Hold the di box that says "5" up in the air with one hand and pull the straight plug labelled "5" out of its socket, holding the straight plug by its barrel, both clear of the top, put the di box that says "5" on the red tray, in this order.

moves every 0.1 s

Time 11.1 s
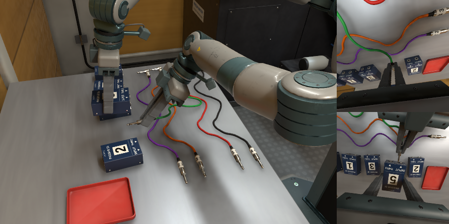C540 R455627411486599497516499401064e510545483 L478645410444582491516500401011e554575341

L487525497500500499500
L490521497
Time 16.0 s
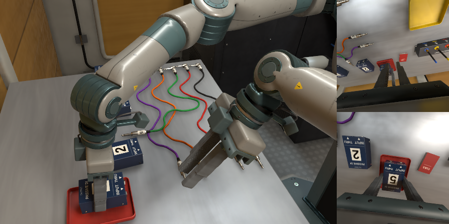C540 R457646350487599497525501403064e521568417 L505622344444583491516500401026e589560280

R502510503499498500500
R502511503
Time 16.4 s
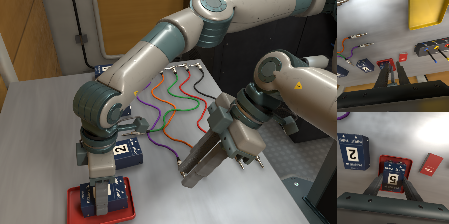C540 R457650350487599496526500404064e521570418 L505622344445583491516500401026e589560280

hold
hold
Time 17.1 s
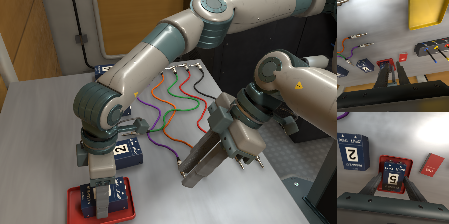C540 R457651350487599496526500404077e521571418 L505622344444583491516500401026e589560280

hold
R502498502
R502493502
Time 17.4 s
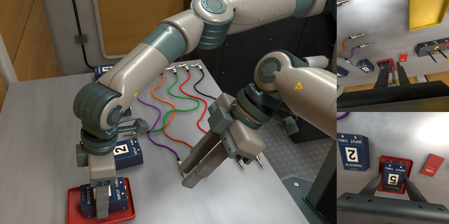C540 R457651350487599496526500404077e521571418 L505622344444583491516500401026e589560280

R502485502
R502470502
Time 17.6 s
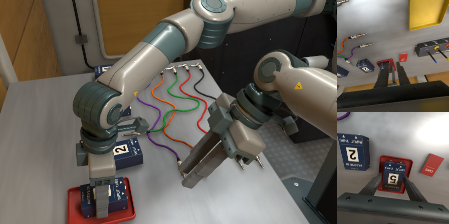C540 R457649350487599496526500404077e521570418 L505622344445583491516500401026e589560280

R502457502
R502447502
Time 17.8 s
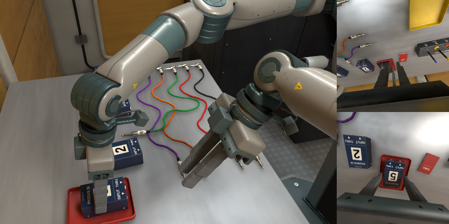C540 R457644350487599496526500404077e520566419 L505622344445583491516500401026e589560280

R502443502
R502447502
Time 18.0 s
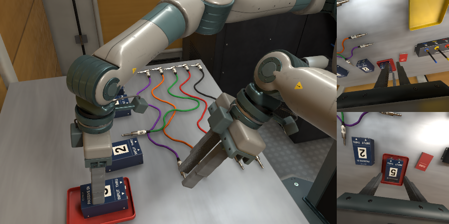C540 R457637350486599496526500404077e520561419 L505622344444583491516500401026e589560280

R502455502
R502467502
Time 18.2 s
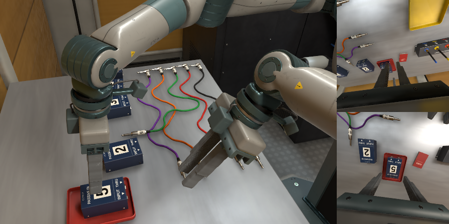C540 R457628350486599496526500404077e521557419 L505622344444583491516500401026e589560280

R502478502
R502487502
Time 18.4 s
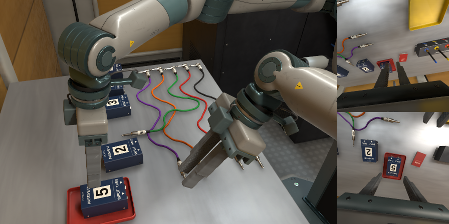C540 R457623350487599496526500404077e522555418 L505622344444583491516500401026e589560280

hold
hold
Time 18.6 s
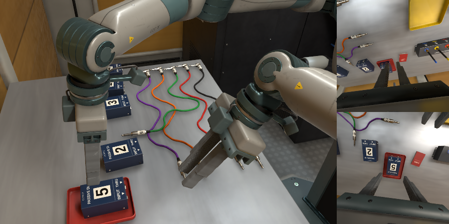C540 R457621350487599496526500404077e522554418 L505622344444583491516500401026e589560280

hold
hold
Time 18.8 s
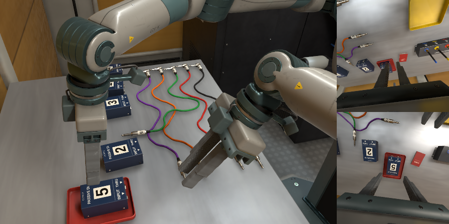C540 R457621350487599496526500404077e522554418 L505622344444583491516500401026e589560280

hold
hold
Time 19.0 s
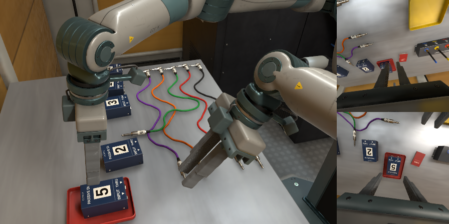C540 R457621350487599496526500404077e522554418 L505622344444583491516500401026e589560280

hold
hold
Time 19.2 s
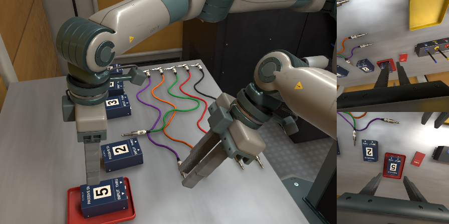C540 R457621350487599496526500404077e522554418 L505622344444583491516500401026e589560280

hold
hold
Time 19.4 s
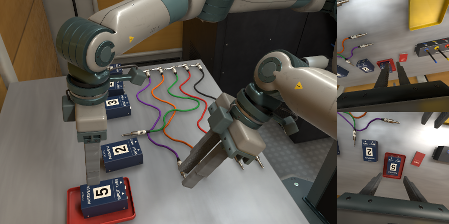C540 R457621350487599496526500404077e522554418 L505622344444583491516500401026e589560280

done
